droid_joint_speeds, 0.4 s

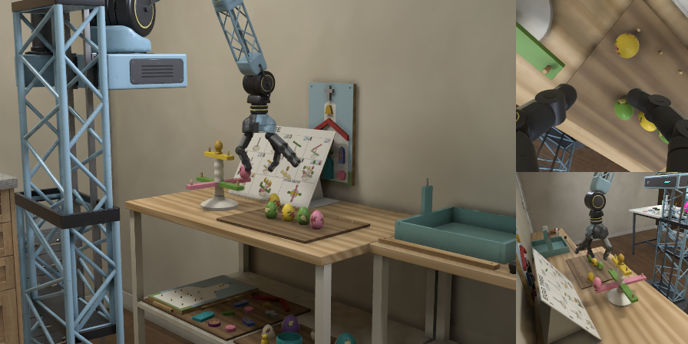R joints -34 62 -12 93 25 27 52, 692 299 169, 1 1 -100, 69 -72 0, 55, tips 0 -40 176, 30 124 157, 0 38 178, -30 125 157. Torso joints 863. Camera -668 -1558 527, 58 80 -16, 81 -59 -1

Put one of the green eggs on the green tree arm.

[0.35, 0.06, 0.21, 0.27, -0.14, -0.39, -0.50, 0.64, 0.000, 0.000, 0.000, 0.000, 0.000, 0.000, 0.000, 0.000, 0.000, 0.000, 0.000, 0.000, 0.000]
